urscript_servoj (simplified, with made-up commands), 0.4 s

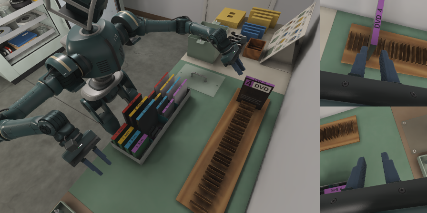R joints 89 88 -68 116 -102 68 29, 483 -419 294, 71 0 -71, 0 -100 0, 30. L joints 77 47 -62 80 -125 67 32, 683 323 227, 71 2 -70, 2 -100 0, 24. Torso joints 411. Base. Camera 795 -466 892, -39 47 -79, 82 57 -7
right: servoj([1.5497, 1.5425, -1.1909, 2.0180, -1.7834, 1.1954, 0.5105])
right: rq_move(186)
left: servoj([1.3458, 0.8152, -1.0863, 1.3877, -2.1883, 1.1648, 0.5534])
left: rq_move(199)
set_torso([0.411])
set_base([0.000, 0.000, 0.0000])

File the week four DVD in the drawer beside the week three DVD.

left: servoj([1.3262, 0.7510, -1.0992, 1.2631, -2.2042, 1.0911, 0.5096])
set_base([0.000, 0.000, 0.0001])
